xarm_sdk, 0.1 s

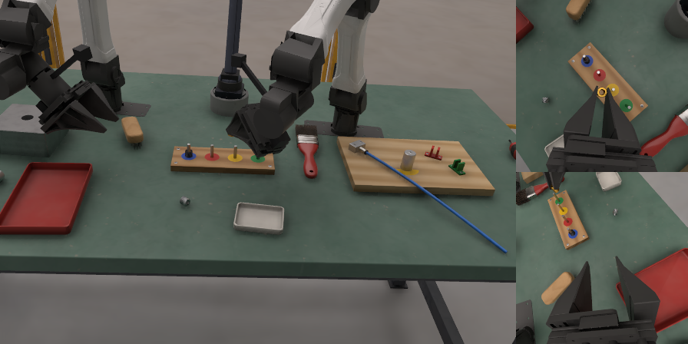R 343 -199 117, 12 70 -70, 98 -18 -1, 45. L 289 42 100, -30 -52 -80, -71 68 -18, 15. Camera 1151 123 576, -83 -2 -56, -7 99 7
right.set_servo_cartesian([342.8, -198.8, 117.2, -179.4, -45.5, 79.3])
right.set_gripper_position(509)
left.set_servo_cartesian([288.8, 41.5, 99.7, -167.6, -35.1, -140.8])
left.set_gripper_position(169)

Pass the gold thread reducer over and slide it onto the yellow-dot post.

right.set_servo_cartesian([343.3, -199.4, 116.8, -179.5, -45.3, 79.2])
left.set_servo_cartesian([279.6, 43.9, 89.9, -175.1, -36.1, -134.3])
left.set_gripper_position(55)
